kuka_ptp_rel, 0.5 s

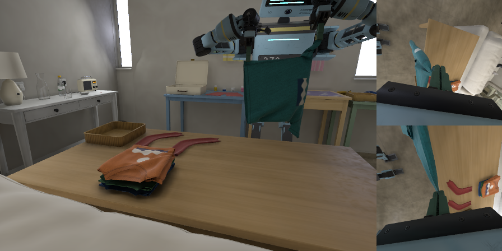R joints 96 42 -64 120 81 -107 -17, 431 -180 381, 27 0 -96, 96 0 27, 2. L joints 111 32 -65 116 85 -110 -10, 428 123 471, 41 0 -91, 91 0 41, 2. Torso joints 498. Base. Camera 1579 -133 354, -92 -29 -27, -30 95 0

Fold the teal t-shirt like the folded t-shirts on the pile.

R: PTP_REL {A1 1.94, A2 0.65, A3 -1.95, A4 0.27, A5 0.67, A6 1.45, A7 0.34}
R: GRIP(3.5)
L: PTP_REL {A1 0.86, A2 1.42, A3 -2.54, A4 0.20, A5 1.22, A6 2.88, A7 -5.48}
L: GRIP(2.4)
SET_torso({t1 1.1})
